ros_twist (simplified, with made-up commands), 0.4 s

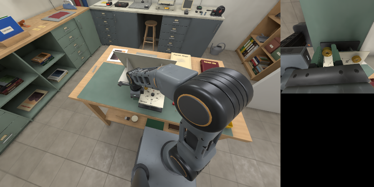R 327 291 104, 0 0 -100, 99 13 0, 26. Camera 9 184 630, 55 14 -83, 25 -97 0

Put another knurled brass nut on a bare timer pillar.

twist: {linear: {x: -0.014, y: -0.102, z: 0.048}, angular: {x: -0.01, y: -0.01, z: 1.79}}
gripper: {position: 0.021}
